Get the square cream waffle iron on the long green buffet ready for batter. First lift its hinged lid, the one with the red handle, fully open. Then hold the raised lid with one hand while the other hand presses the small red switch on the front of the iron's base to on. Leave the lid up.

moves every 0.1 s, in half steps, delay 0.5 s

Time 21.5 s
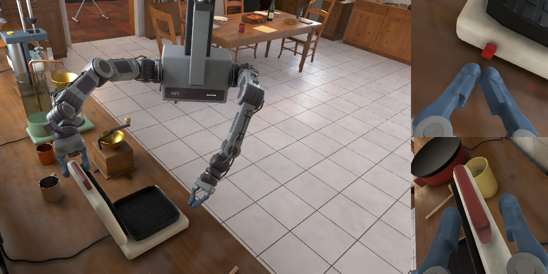C534 R425641409544539419410518459043e412617515 L505709448450561438422500563004e553625510

R485450585 L519430533
R499456571 L514442527
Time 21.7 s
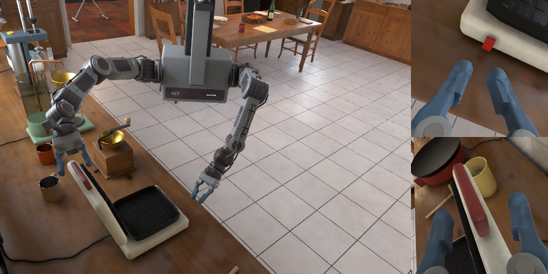C534 R423640411544539419410518460060e409615517 L508705452450561438422500563020e556619511

R505464555 L511454519
R505476535 L506472513
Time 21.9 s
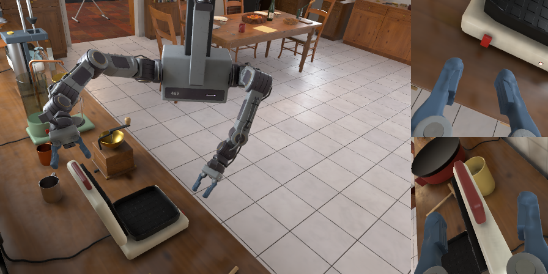C534 R419637416544539419410518460072e405611522 L511699455451561438422501563038e558613513

hold
hold
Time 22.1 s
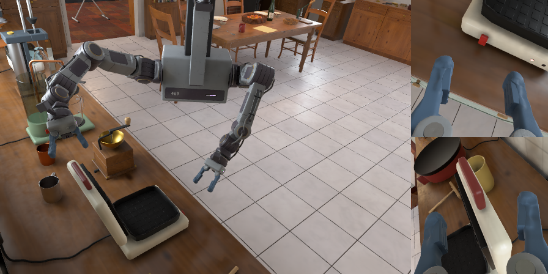C534 R416633423543538418410518460072e401606529 L513693458451561438422501563056e560607516

hold
hold
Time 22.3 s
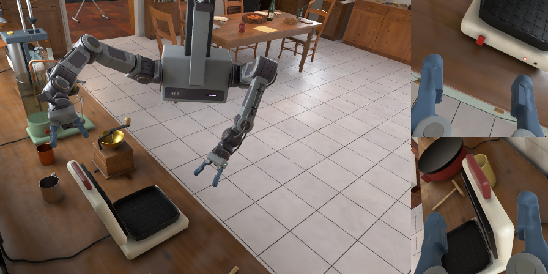C534 R416630429544538419410518460072e398603536 L514688461450561438422500563072e561602519

hold
hold
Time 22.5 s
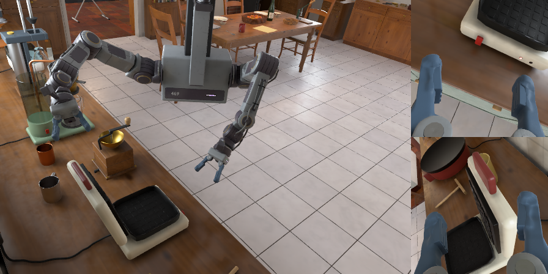C534 R416627433544538419410518460072e397601539 L515685462450561438422500563072e562599520

hold
hold
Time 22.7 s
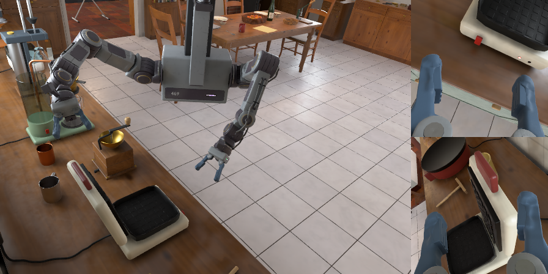C534 R416627433544539419410518460072e397601540 L515685462450561439422500563072e562599521

hold
hold
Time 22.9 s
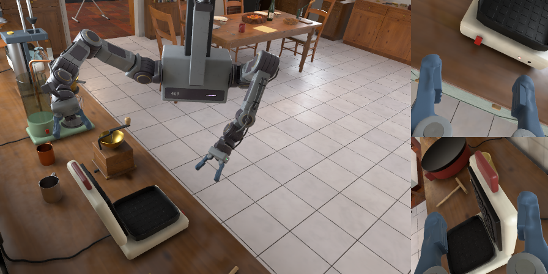C534 R416627434544539419410518460072e397600540 L515685462450561439422500563072e562599521

hold
hold
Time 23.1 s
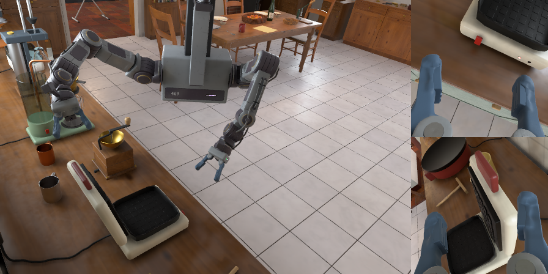C534 R416627434544539419410518460072e397600540 L515685462450561439422500563072e562599521

hold
hold
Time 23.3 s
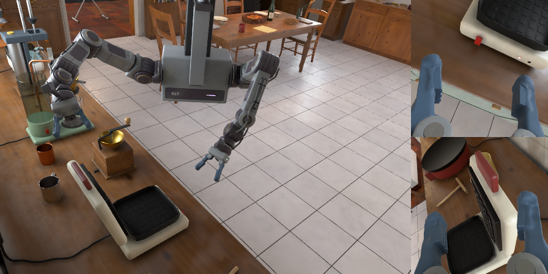C534 R416627433544539419410518460072e397600540 L515685462450561439422500563072e562599521

hold
hold
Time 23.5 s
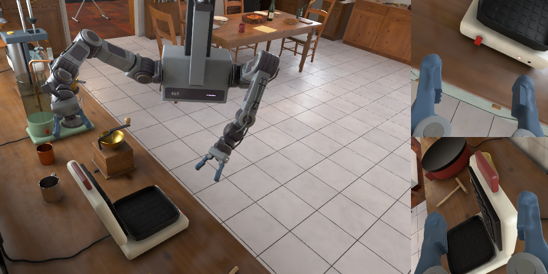C534 R416627433544539419410518460072e397600540 L515685462450561439422500563072e562599521

hold
hold
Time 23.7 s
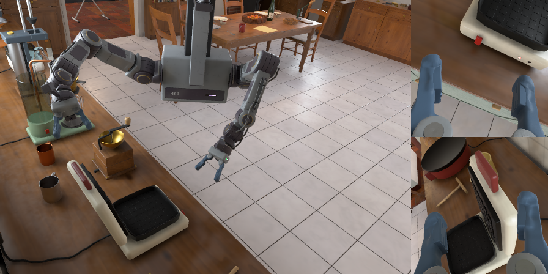C534 R416627433544539419410518460072e397600540 L515685462450561439422500563072e562599521

hold
hold
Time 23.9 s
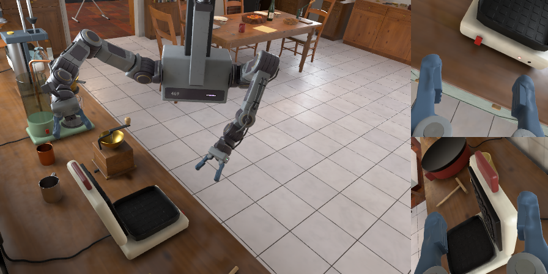C534 R416627433544539419410518460072e397600540 L515685462450561439422500563072e562599521

hold
hold
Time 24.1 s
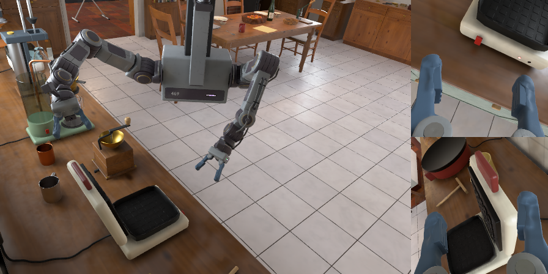C534 R416627433544539419410518460072e397600540 L515685462450561439422500563072e562599521

done
